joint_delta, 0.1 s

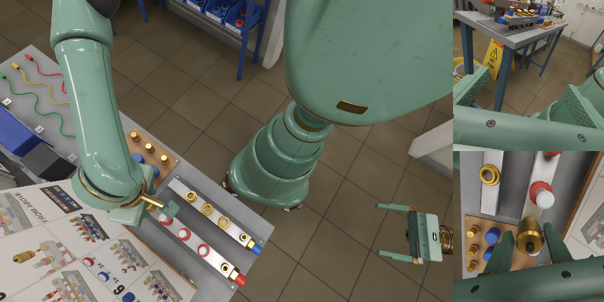R joints 57 58 -77 88 96 -85 140, 438 -379 135, 1 0 -100, 99 10 1, 43. L joints 7 30 -19 57 147 -99 92, 327 214 54, 7 -97 -21, -99 -8 6, 110. Torso joints 489. Base. Camera 485 -210 673, -38 -5 -92, -26 96 6

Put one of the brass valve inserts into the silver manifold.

R504503501505504494491500 L500500500501500500500500 B500500500
